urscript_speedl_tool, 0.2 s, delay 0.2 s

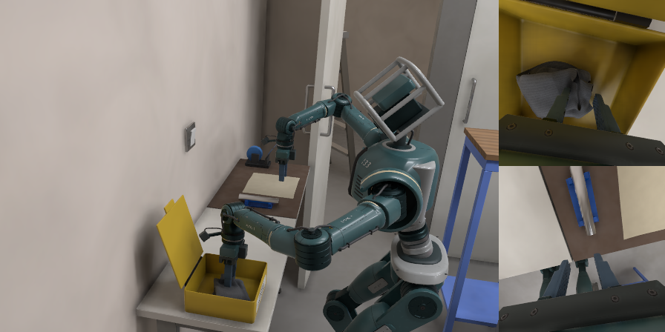R 154 689 1629, 0 100 -1, 26 1 97, 42. L -35 808 1106, -4 99 -15, 21 16 96, 40. Base. Camera 845, 1 37 93, 100 -3 0

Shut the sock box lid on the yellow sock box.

speedl(in_tool([0.000, 0.000, 0.000, 0.00, 0.00, 0.00]), a=5) # right
rq_move(159) # right
speedl(in_tool([0.004, -0.009, -0.081, -0.13, -0.01, 0.00]), a=5) # left
rq_move(163) # left
set_base([0.000, 0.000, 0.00])
